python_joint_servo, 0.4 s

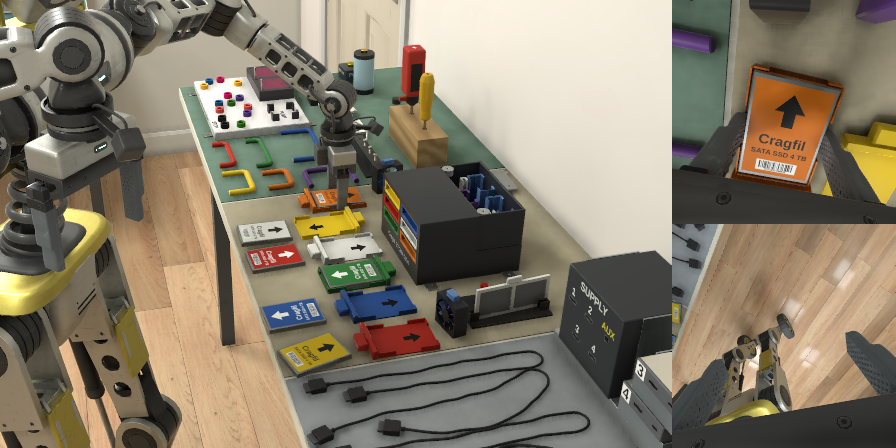R joints 11 115 16 118 -54 100 -131, 290 -350 413, 0 0 -100, -29 -96 0, 110. L joints 44 80 -77 85 -95 57 -147, 344 511 15, 0 0 -100, 47 -88 0, 68. Torso joints 473. Base. Camera 744 -1128 931, -21 84 -50, 97 24 1
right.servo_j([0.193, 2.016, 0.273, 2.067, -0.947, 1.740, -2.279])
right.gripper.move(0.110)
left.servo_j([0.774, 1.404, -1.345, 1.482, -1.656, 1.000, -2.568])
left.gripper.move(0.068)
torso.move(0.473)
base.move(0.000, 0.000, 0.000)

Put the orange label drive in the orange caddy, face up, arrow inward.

left.servo_j([0.774, 1.402, -1.346, 1.479, -1.656, 0.999, -2.569])
left.gripper.move(0.083)
